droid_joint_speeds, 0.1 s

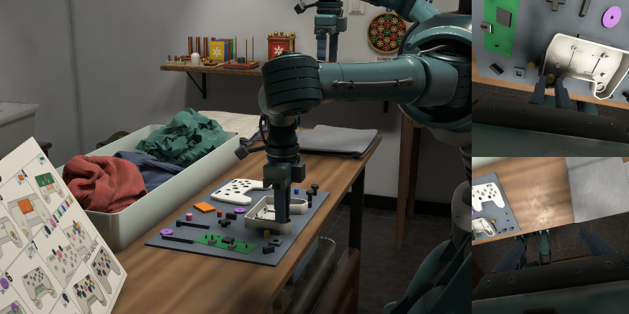R joints 120 61 -95 114 -68 103 -125, 378 -261 1130, 0 0 -100, 0 -100 0, 110. L joints 98 52 -120 125 81 -68 73, 349 201 875, -2 0 -100, 0 -100 0, 19. Torso joints 405. Base. Camera -34 1413 1381, 36 -89 -29, -93 -37 -1

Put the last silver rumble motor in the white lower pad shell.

[-0.01, 0.00, 0.00, -0.01, 0.00, 0.00, -0.01, 0.00, -0.02, -0.27, 0.13, -0.08, 0.11, -0.05, 0.17, 0.83, 0.000, 0.000, 0.000, 0.00]
